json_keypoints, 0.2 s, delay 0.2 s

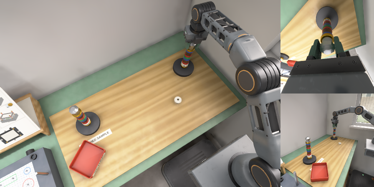R 647 -129 1022, 0 0 -100, -39 -92 1, 38. Base. Camera 264 374 1717, 37 -20 -91, -50 -86 -1
{"arm": {"points": [647.5, -128.7, 1142.4, 658.7, -102.4, 1022.2, 635.9, -156.1, 1022.5]}, "base": [0.0, 0.0, 0.000]}

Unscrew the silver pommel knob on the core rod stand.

{"arm": {"points": [646.8, -128.5, 1141.9, 661.7, -95.3, 1021.8, 631.1, -162.0, 1022.0]}}
